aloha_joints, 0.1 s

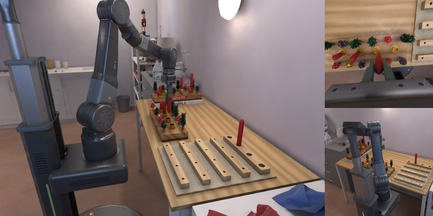R joints -41 26 88 0 66 41, 446 252 222, 0 0 -100, 1 -100 0, 22. Torso joints 410. Base. Camera 163 -826 550, 20 92 -35, 97 -22 -1
[-0.722, 0.461, 1.527, -0.003, 1.155, 0.717, 0.20, 0.410, 0.000, 0.000, 0.000]

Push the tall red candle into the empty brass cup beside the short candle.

[-0.744, 0.494, 1.557, 0.001, 1.091, 0.737, 0.18, 0.410, 0.000, 0.000, 0.000]
